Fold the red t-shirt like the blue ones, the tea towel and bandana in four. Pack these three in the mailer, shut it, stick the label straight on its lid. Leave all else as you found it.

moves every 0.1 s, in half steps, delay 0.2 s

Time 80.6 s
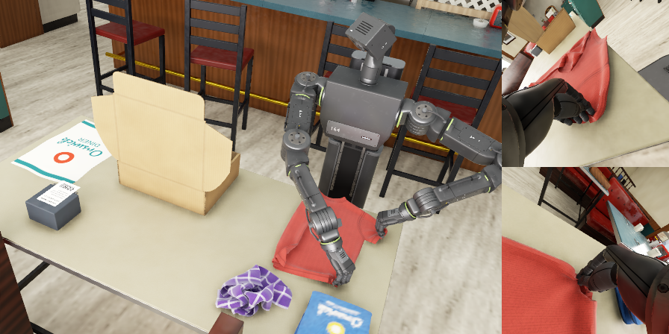C535 R595755471500600500570500429000t512537604i518542605m503540606r490538602l477540592e557693555 L641755528500600500597500477000t511445598i518462604m504466601r489462602l477460591e728684542

R496488505497500495500 L488468506498498496500
R492480506496500493500 L481454512496496493500
R490474507495500489500 L474442515495496491500
R488472508493500486500 L464434518495496489500
R484474508494500483500 L457436522494494488500
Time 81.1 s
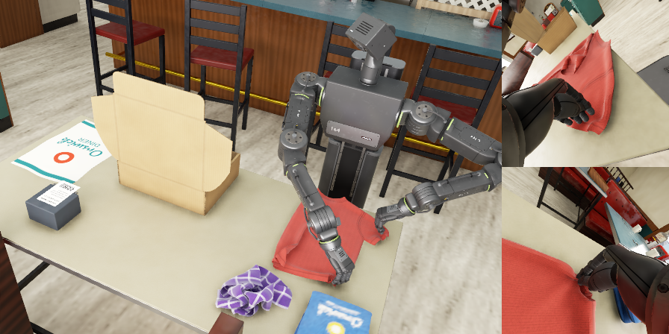C535 R594753472503600499570497429000t512537604i519542605m503540606r490538602l477540592e553692556 L638749529503600499598497479000t511444598i518462604m504466601r489462602l477460591e728684541

R480476510493500481500 L449440524493494486500
R479478511493500481500 L441448525493494486500t502519507i500496502m499492504r500496500l500497500
R477482512493500481500 L436454528494494488500t502520506i500495502
R475484513493500481500 L430460531494494488500t501519505
R472488512493500481500 L430464534494494488500t500515504
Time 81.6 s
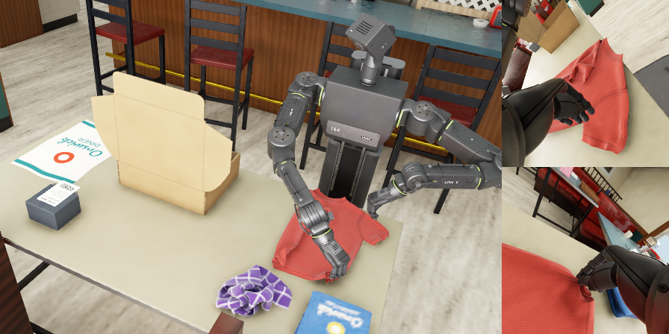C535 R591749472514599494569486429000t512538604i518542605m503540606r490538602l477540592e546693559 L630739533511599495598488482000t511448599i519459605m504466602r490460602l477459591e722685535

R472488512491500482500 L428472535494492488500t500513505i501500500m499492503e398512431
R473492514491500482500 L425480534491494487500t500511506i501499499m498491503e386496430
R473496514492500479500 L423488535490494485500t499511507i501499499e372472430
R472498512492500479500 L422498535491496482500i501499499e362462436
R473502514492500479500 L424508536491496482500t499513507i501498499m498491504e357450447
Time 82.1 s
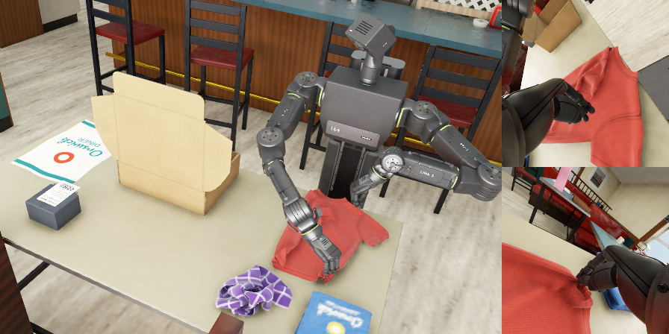C535 R587746474526596489567474430000t512538604i518542605m503540606r490538602l477540592e538697563 L616733539520598491597479487000t511450598i519460605m504466600r489458602l477457591e704689521

R475502513492500479500 L426516535491496482500t499515506i501497499e357450461
R477504512490500480500 L428522535489496483500i501497498e356442472
R479506511492500479500e496530518 L428526535489496483500t498514504e354442487
R479508511492500479500 L429530532490498480500t497512503i501498500e353440498
R479508508491500478500 L430534531490498480500t497510503e355440511
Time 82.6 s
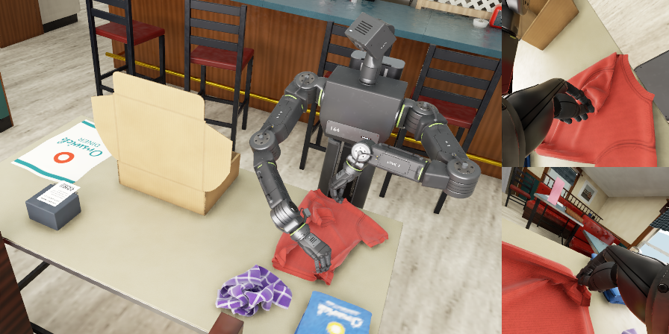C535 R582747476539591483562461432000t512538604i518542605m503540606r490538602l477540592e534703568 L601735545533593486594466492000t512453602i520459603m503463601r489458602l477457591e675680511

R479514508488500477500e514536515 L435542531489498479500e358448525
R484518508488500477500 L440546528490500480500t497508503i501499500m499495502e369470533
R488520506489500479500 L448550526490500480500t496510503e388492535
R491516505492500479500 L459544521492500484500i501498501e413500531
R495514503495500485500t508539471e526518498 L472534516494500488500t496510503i501498501e433496527
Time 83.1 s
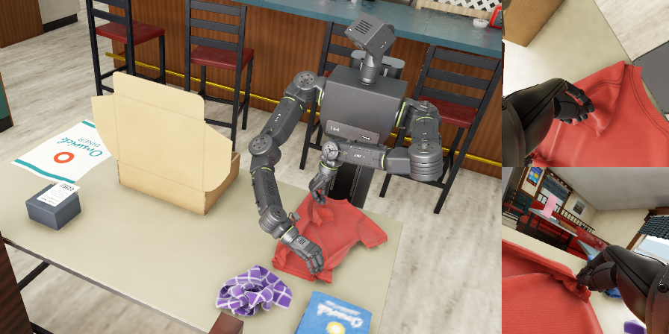C535 R578750477553581477555446436000t512538604i518542605m503540606r490538602l477540592e535711572 L587744551548585480587450496000t512453602i521459602m503462601r489458602l477457591e641669514

R497510504495500491500e519512497 L483524511e456492520
R500506504497500495500e510510497
hold
hold
Lm500495503
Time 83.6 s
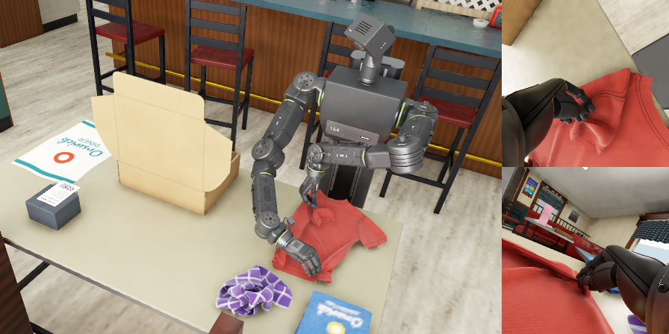C535 R577752477559577475551440438000t512538604i518541605m503540606r490538602l477540592e538714572 L583749553553582478584445497000t512453602i521458603m503462601r489458602l477457591e632668518

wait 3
R503498501 Lm499496502
L503500501
R504498500
hold
L503500501
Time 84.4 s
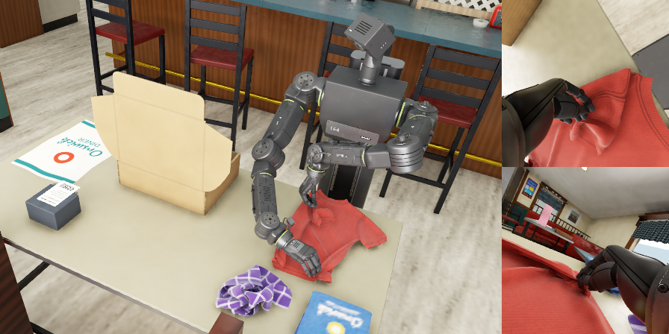C535 R577752477559576475550440438000t512538604i518541605m503540606r490538602l477540592e538714572 L583749553552582478584446497000t513453602i521458603m503462601r489458602l477457591e632668518

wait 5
Li501499500
Li501500500
L504494500501500502500t495513503i502499500m499494502r500497500l500497501
L508488498502500504500t495523505i502488503m498484504r500492500l499489502
L519476493505502511500t495533504i502477503m499474504r500482501l499481501
L533462485510504520500t496528502i501478501m499478502r500481500l500480500
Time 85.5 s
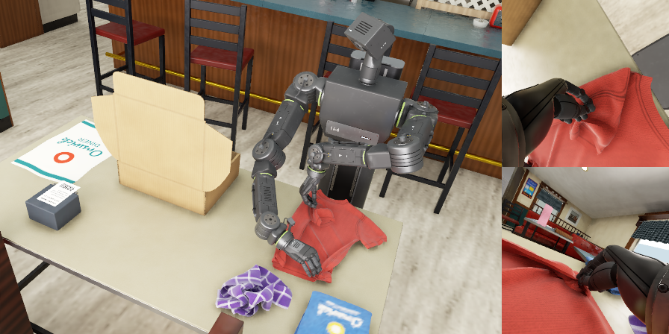C535 R577752477559577475550440438000t512538604i518541605m503540606r490538602l477540592e538714572 L584748553552583478584446497000t512458603i523456603m503460601r489455602l476453592e633667518

L551452476515504529500t499519499i499484499m501484500r500487500l501486499
L569448467517506534500t501509499i498493499r500491499l501492499
L586450461517508534500t502505499i498497500
L596456455518510531500i498500501m501499501
L605464451516512528500t502500500i497500501e707494505
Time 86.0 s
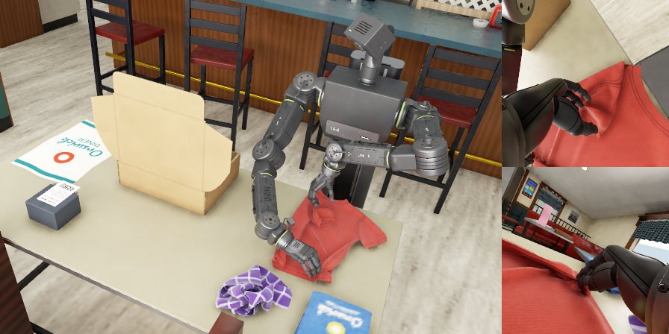C535 R578752477559577475550440438000t512538604i518541605m503540606r490538602l477540592e538714572 L593740548535592484592463490042t509488606i523433604m503434604r489435602l476433592e656664511

L611472448515512526500t502499500e710496528
L611482446514512524500i497501500e700502549
L611488444514514524500t501499499
L611500444514516522500
L608514443513518520500
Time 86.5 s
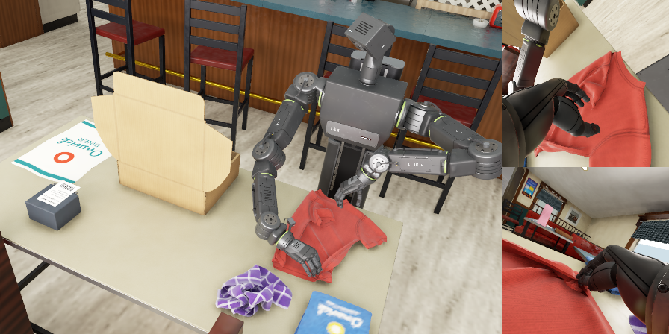C535 R578752477559577475550440438000t512538604i518541605m503540606r490538602l477540592e538714572 L612735539518598492596481480042t511488605i519433605m503434605r489434602l476432592e689663514

L600528445512518519500t501500500
L589536450508518516500i499501500
L569536460506514512500
L551528472505510509500
L530518485503506505500
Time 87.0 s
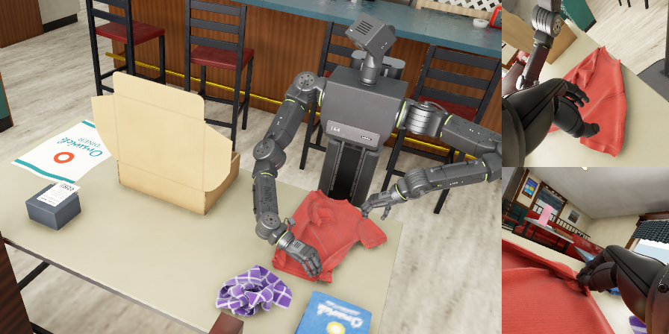C535 R578752477559577475550440437000t512538604i518541605m503540606r490538602l477540592e539714572 L633740527502600499594498466040t512487605i518434605m503434605r489434602l476432592e721671532

hold
hold
hold
hold
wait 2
L496498502
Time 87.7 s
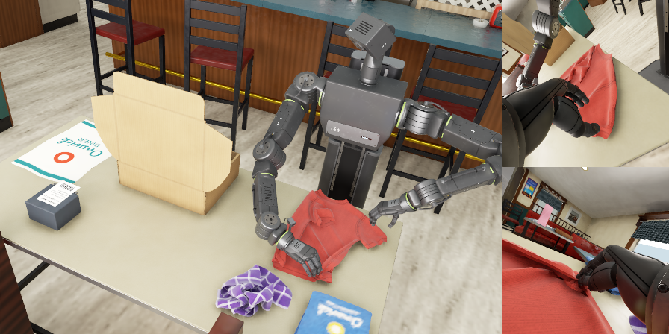C535 R578752477559577475550440438000t512538604i518541605m503540606r490538602l477540592e539714572 L637742525500600500593500464040t512487605i517435605m503434605r489434602l476432592e724673535

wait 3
L499500503t500499500
L498504501r500503500l500502500
L495510498t501488498i500506500m500502500
L492520493t500498500i500502501r500502500
L490530489t501491499i500504500m500502500
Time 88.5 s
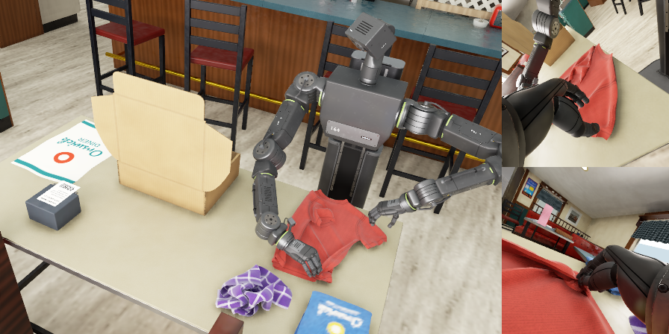C535 R578752477559577475550440438000t512538604i518541605m503540606r490538602l477540592e539714572 L636743525500600500593500464039t512487605i517435605m503434605r489435602l476433592e723673534

L491538487t500504501i500499500m500502501e473504473
L491542487
L492546488
L494544492
L495536496
